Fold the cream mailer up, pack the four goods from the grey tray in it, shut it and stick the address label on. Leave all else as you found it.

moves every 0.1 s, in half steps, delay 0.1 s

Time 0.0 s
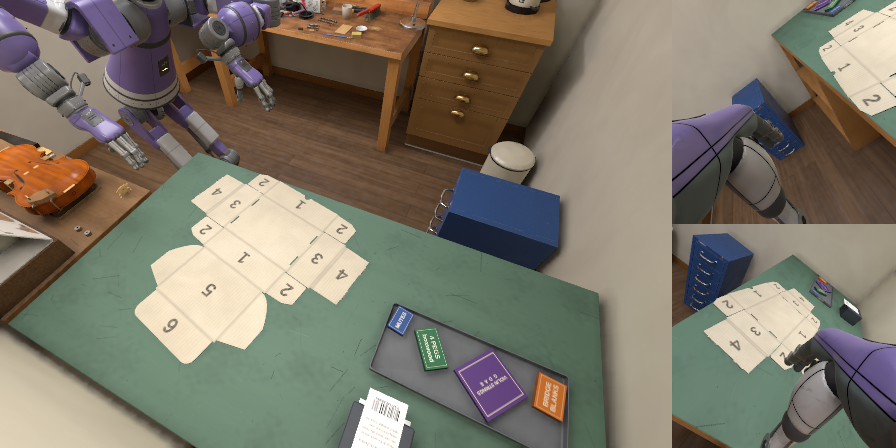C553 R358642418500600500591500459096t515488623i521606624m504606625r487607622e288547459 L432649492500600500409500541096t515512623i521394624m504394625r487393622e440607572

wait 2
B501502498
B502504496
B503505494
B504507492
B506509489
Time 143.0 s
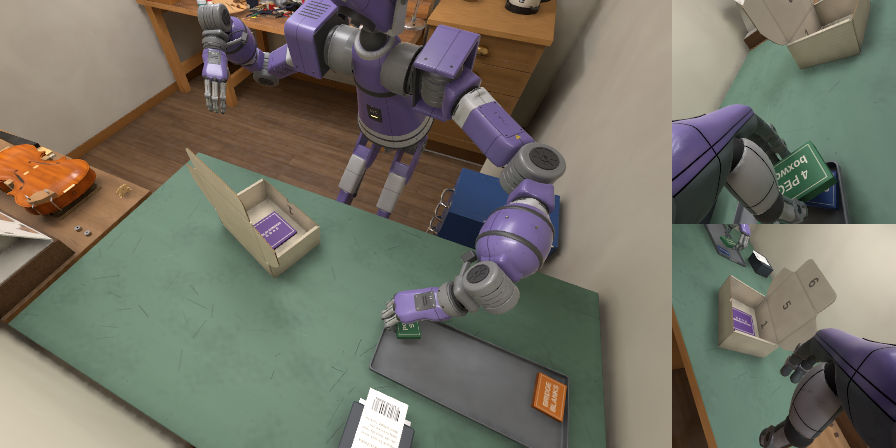C553 R416631463482597483518486403065t515507624i521587625m504586626r488587622e439643537 L541669314497600501600503497047t515490624i521429626m504429625r488429622e605613371

L413476572500524500500
L412474571499524502500
L412476570501522503500e462496482
L412476571502522501500
L411478573500522500500
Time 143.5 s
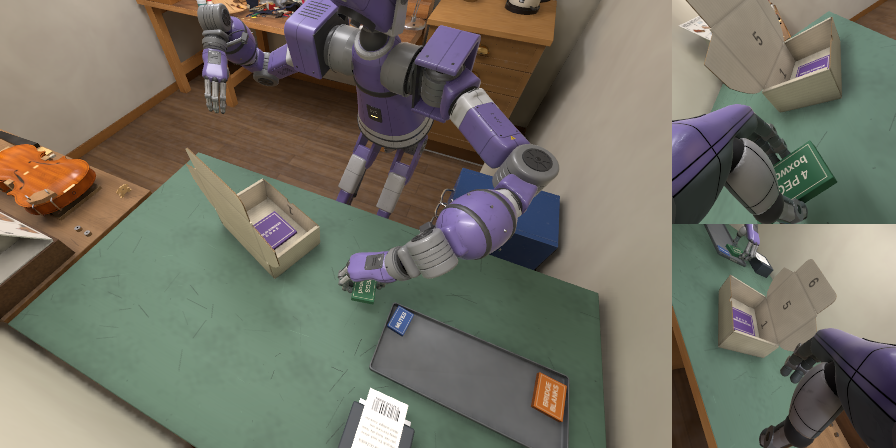C553 R416631463482597483518486403065t515507624i521587625m504586626r488587622e439643537 L516663334497600501597504475047t515490624i521429626m504429625r488429622e599612368

L412482571500522500500
L409482573502524501500e434496481
L409484573502524501500
L410490575500524500500
L410494575500524500500
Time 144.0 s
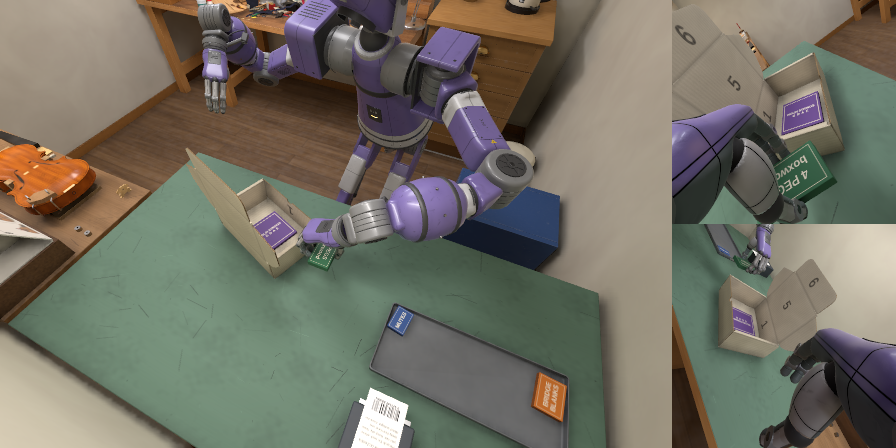C553 R416631463482597483518486403065t515507624i521587625m504586626r488587622e439643537 L492658353497600503590504456047t515490624i521429626m504429625r488429622e583611363

L412496571499522502500
L409498573499522502500e409500501
L410502575500524500500e404498507
L413504572500522500500e403500514
L423506565499520502500
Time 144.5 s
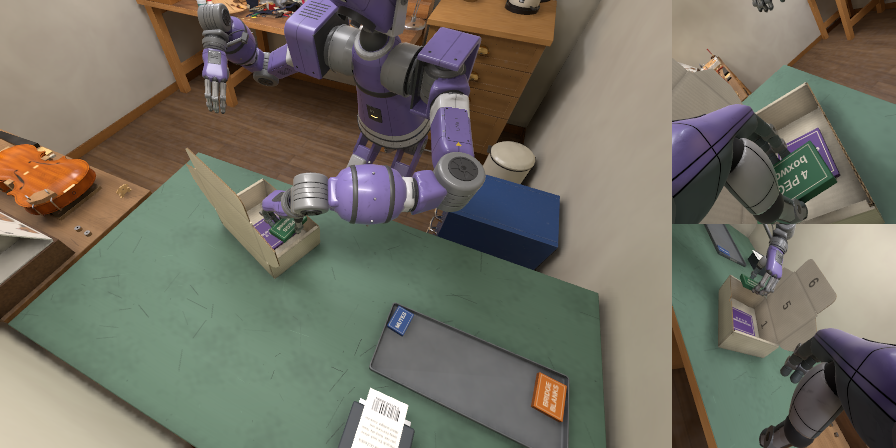C553 R416631463482597483518486403065t515507624i521587625m504586626r488587622e439643537 L469657373498600503578503437047t515490624i521429626m504429625r488429622e559612363

L436506554499516502500
L463504532499510502500
hold
L500500500
L501500498
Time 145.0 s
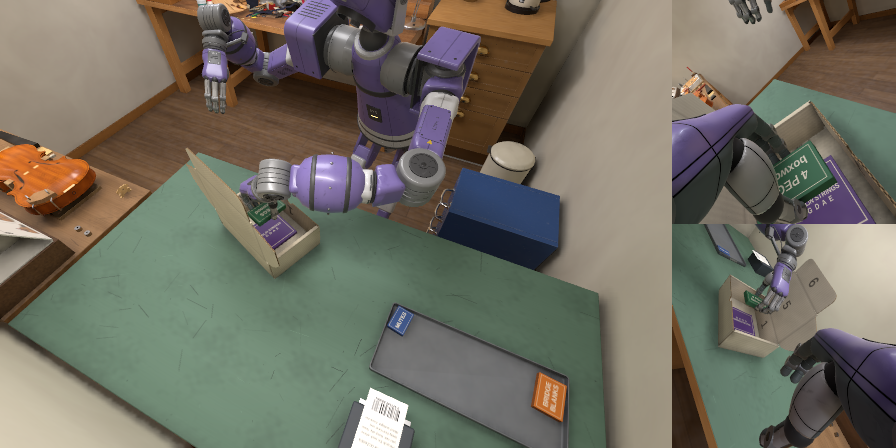C553 R416631463482597483518486403065t515507624i521587625m504586626r488587622e439643537 L455658384498600502570503429047t515490624i521429626m504429625r488429622e544613366

L500506500
L500528500
L500556500
L501576498
L500580500e496532509
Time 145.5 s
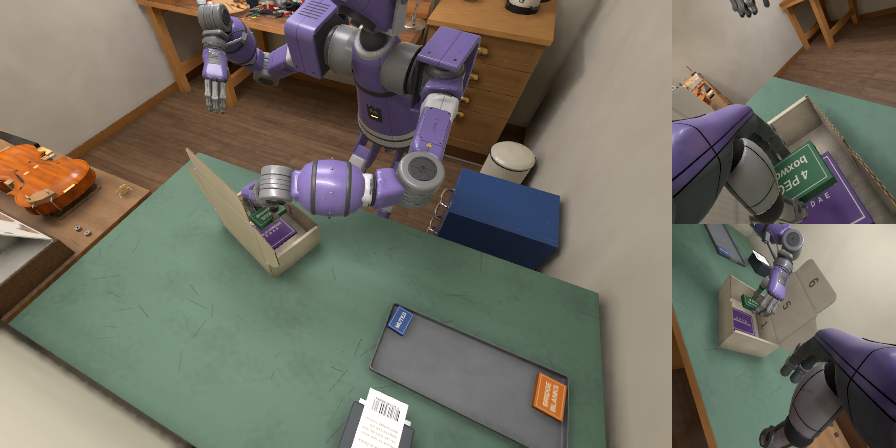C553 R416631463482597483518486403065t515507624i521587625m504586626r488587622e439643537 L455664384497600502570504429047t515490624i521429626m504429625r488429622e544617367

L502566501e497524507
L500546500
L500530500
L500518500
L500510500
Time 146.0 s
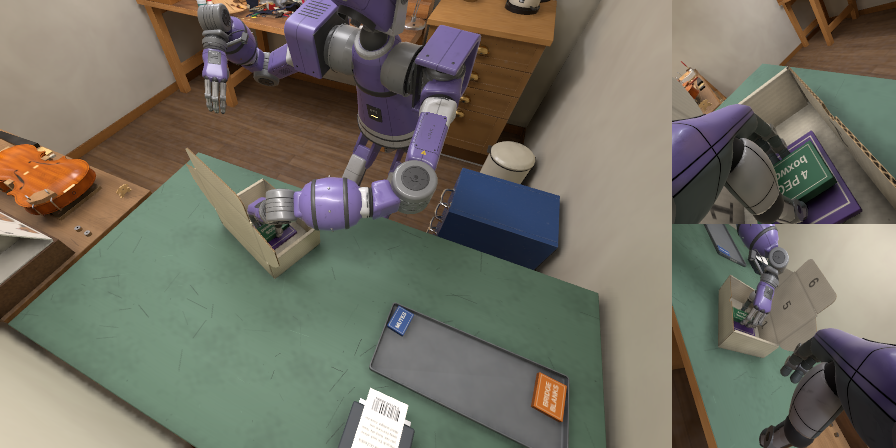C553 R416631463482597483518486403065t515507624i521587625m504586626r488587622e439643537 L455679384497600503570504429047t515490624i521429626m504429625r488429622e544623369

hold
hold
L500504500501500498500t500491500i499504499m500502500r500501500
Lt500501500i500501500m500501500r500501500
L500502500500500500500i500499500m500499500r500499500
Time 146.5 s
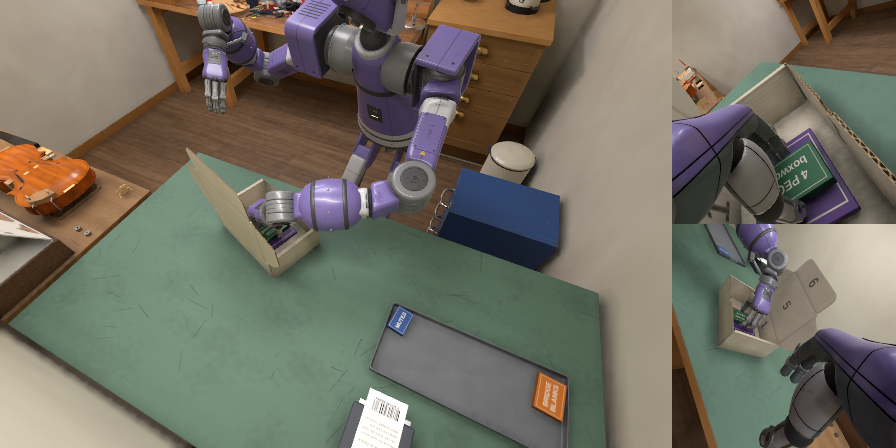C553 R416631463482597483518486403065t515507624i521587625m504586626r488587622e439643537 L455680384498600502570503429048t516491624i521428626m504428625r488429622e543624369

Lt500502500i501498500m500498500r500498500
Lt500501500i500497500m500497500r500497500
Lt500502500i500497500m500497500r500497500
Lt500507500i500488500m500488500r500488500
Lt499512500i500485500m500485500r500486500
Lt499512500r500486500
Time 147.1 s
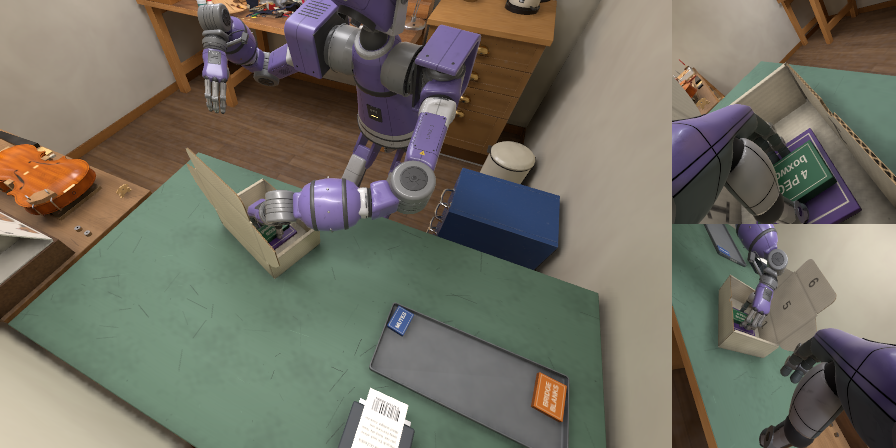C553 R416631463482597483518486403065t515507624i521587625m504586626r488587622e439643537 L455680384498600502570503429056t516493624i521423626m504423626r487424622e543624369

Lt499509499
hold
Lt500501500
L500496500t500495501
L500492500t500492501
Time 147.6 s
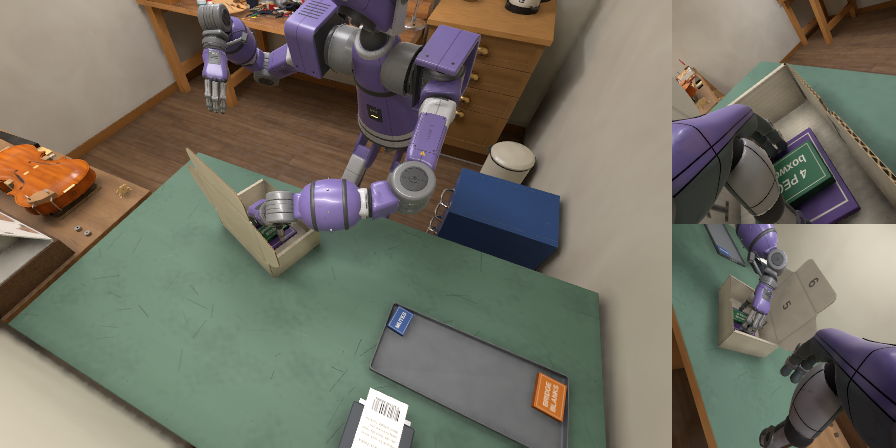C553 R416631463482597483518486403065t515507624i521587625m504586626r488587622e439643537 L455680384498600502570503429080t515506624i521410626m504411625r487410622e543624369

L500474500t500494501
L500448500t500496500
L500426500t500499500i500499500
L500418500t500496500i499502500m500502500
L519428486498494499500t500499500i500501500m500500499e522458483
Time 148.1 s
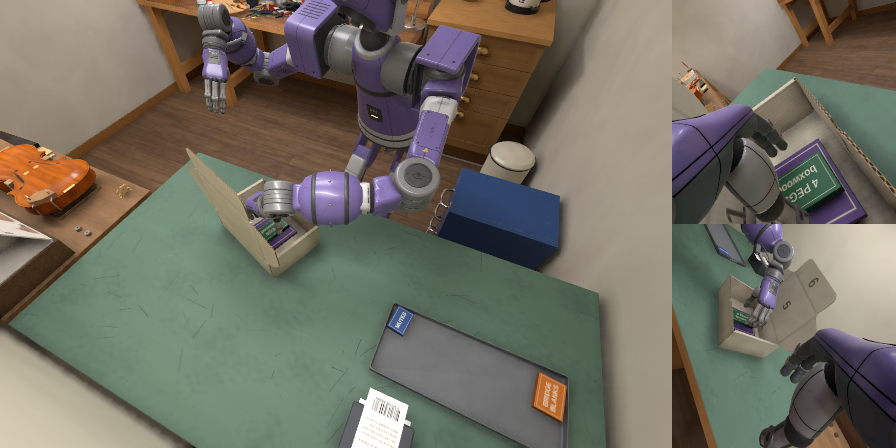C553 R416631463482597483518486403065t515507624i521587625m504586626r488587622e439643537 L455670384498600502570503429073t515498625i521410626m504411625r487410622e544620368

L548452462496484498500t500499500i499500500m500501500e560464475
L574472442496474500500t500493500i500503500m500502500e589476474
L587478432496470500500t501500500i500499500m500500501e608482480
L589480431496470500500t500495500i500503500m500501500e607484488
L589486433496470500500t500503500i500498500m500498500e599488496
